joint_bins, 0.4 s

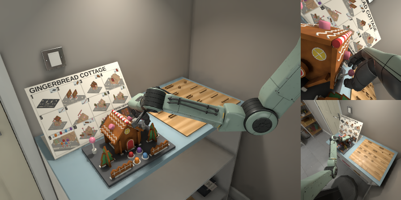R joints -60 19 86 -48 -80 36, 513 425 74, 30 -29 -91, 94 28 22, 45, tips 19 24 148, 31 88 150, 8 89 150, -13 48 77. Torso joints 729. Camera -253 689 631, 80 -32 -50, -39 -92 -4

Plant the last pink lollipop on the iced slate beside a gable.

128 128 130 128 126 126 102 128 128 128 128 128 128 128 128 128 128 128 129 128
